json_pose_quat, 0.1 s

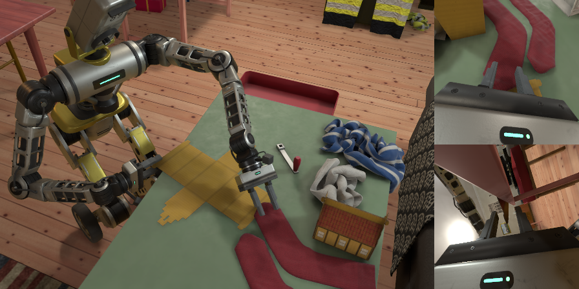R 337 5 721, 2 100 -2, -13 -2 -99, 37. L 733 116 757, 78 -21 -59, -26 -97 0, 38. Base. Camera 1144 -462 1663, -54 49 -68, 67 74 0
{"right": {"position": [0.337, 0.005, 0.721], "rotation": [0.698, -0.713, 0.056, 0.040], "gripper": 0.037}, "left": {"position": [0.733, 0.116, 0.757], "rotation": [0.061, 0.885, -0.117, 0.446], "gripper": 0.038}, "base": [0.000, 0.000, 0.000]}

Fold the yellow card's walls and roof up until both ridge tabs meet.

{"right": {"position": [0.337, 0.004, 0.721]}, "left": {"position": [0.738, 0.115, 0.741], "rotation": [0.060, 0.883, -0.120, 0.450]}}
